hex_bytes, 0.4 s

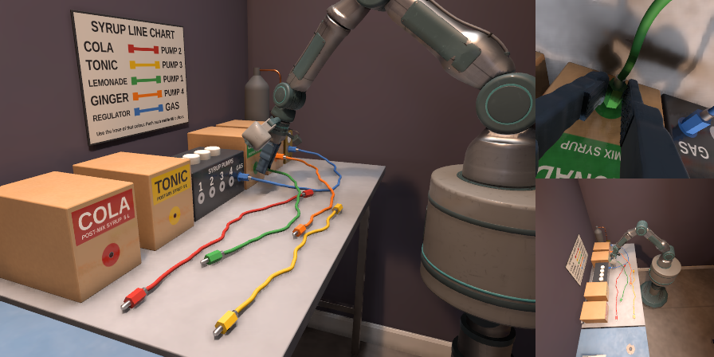R -19 324 1226, -34 93 13, -34 0 -94, 20. Base. Camera 382, 0 28 96, 100 0 0

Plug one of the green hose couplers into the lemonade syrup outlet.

7BA7F8815800800800FFF800800800
